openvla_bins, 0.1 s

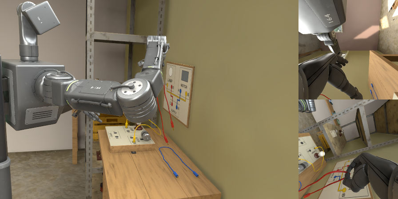R 41 -100 996, 32 77 56, -30 -47 83, 0, tips 14 33 91, 16 44 91, 5 38 52, -8 36 47, -18 35 43. L -236 93 1042, 76 62 -17, 3 22 98, 81, tips 13 10 103, 18 -89 104, 3 -90 105, -11 -90 102, -24 -88 86. Base. Camera 492, 7 -97 -21

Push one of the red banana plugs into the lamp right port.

113 129 125 127 120 132 1 128 130 127 128 127 127 128 128 128 128 128 128 128 128 128 128 128 128 128 128 128 255 128 128 128 128 128 128 128 128 128 128 128 128 128 128 128 128 128 128
